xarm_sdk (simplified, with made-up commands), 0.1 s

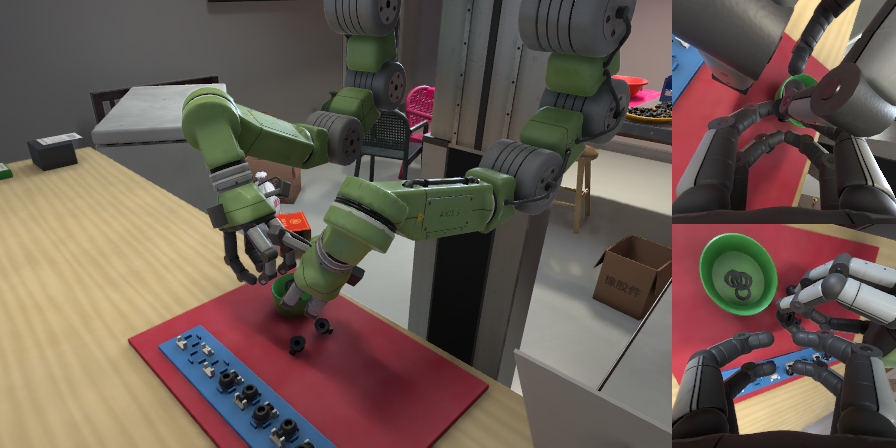R 461 -27 108, -2 43 -90, -2 90 43, 17, tips 18 -17 131, 18 17 131, -18 17 131, -18 -17 131. L 420 4 80, -13 -61 -79, -84 -36 41, 15, tips 18 15 147, 18 -16 147, -18 -5 143, -18 7 142. Base. Camera 808 474 508, -62 -64 -45, -72 70 0
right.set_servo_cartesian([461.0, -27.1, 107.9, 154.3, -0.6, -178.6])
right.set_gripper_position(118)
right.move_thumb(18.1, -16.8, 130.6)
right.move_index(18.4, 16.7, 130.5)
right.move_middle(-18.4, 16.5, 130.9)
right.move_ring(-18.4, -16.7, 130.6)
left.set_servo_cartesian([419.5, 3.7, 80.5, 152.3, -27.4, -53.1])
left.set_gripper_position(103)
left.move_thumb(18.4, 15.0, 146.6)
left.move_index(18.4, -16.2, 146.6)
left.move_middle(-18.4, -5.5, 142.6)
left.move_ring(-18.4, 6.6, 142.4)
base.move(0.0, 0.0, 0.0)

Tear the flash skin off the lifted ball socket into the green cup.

right.set_servo_cartesian([457.4, -22.1, 97.8, 154.2, -0.6, -178.6])
right.set_gripper_position(117)
right.move_thumb(18.1, -16.3, 130.7)
right.move_index(18.4, 16.3, 130.5)
right.move_middle(-18.4, 16.1, 130.8)
right.move_ring(-18.4, -16.3, 130.6)
left.set_servo_cartesian([419.5, 2.6, 80.1, 152.1, -28.0, -53.4])
left.set_gripper_position(1)
left.move_thumb(18.4, 2.4, 141.1)
left.move_index(18.4, 2.5, 139.0)
left.move_middle(-18.4, 0.5, 139.9)
left.move_ring(-18.4, 0.9, 140.0)
base.move(0.0, 0.2, 0.0)
